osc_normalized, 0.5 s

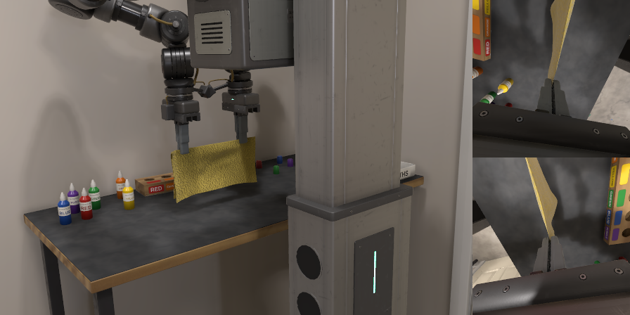R 347 -92 166, 0 0 -100, 100 -3 0, 2. L 350 84 166, 0 0 -100, -100 3 0, 2. Base. Camera -721 668 425, 80 -55 -23, -58 -82 -4

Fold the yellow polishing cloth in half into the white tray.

[0.035, 0.004, 0.046, 0.000, 0.000, 0.000, 0.99, 0.040, -0.001, 0.045, 0.000, 0.001, 0.000, 1.00, 0.000, 0.000, 0.000]
